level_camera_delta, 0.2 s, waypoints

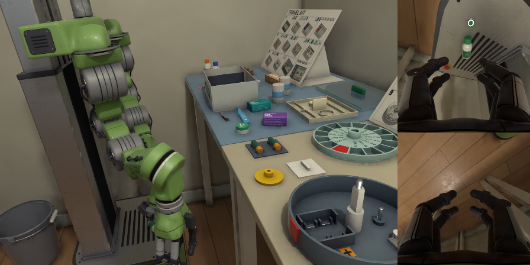R -104 549 509, 0 100 0, 41 -1 91, 24, tips 18 -20 147, 18 20 147, -18 20 147, -18 -19 146. L -250 762 945, -28 87 41, -82 0 -57, 57, tips 18 36 147, 18 -36 147, -18 -36 147, -18 36 147. Base. Camera 1147, -4 41 91, 99 11 0

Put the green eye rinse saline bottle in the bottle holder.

R500500500500500500501t500499500i500500500m500500500r500500500 L492514507500500500501t500501500i500500500m500500500r500500500 B500500500
